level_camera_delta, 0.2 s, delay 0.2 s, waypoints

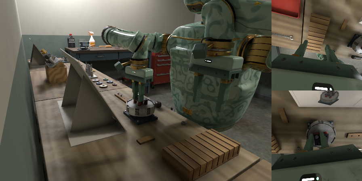R 16 245 660, 1 100 -1, -67 1 74, 22. L 189 164 420, -1 100 0, -52 0 86, 60. Base. Camera 342, 1 31 95, 100 -2 0

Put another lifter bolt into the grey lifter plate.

R484479543499462501499 L499500500500499501500 B499500500
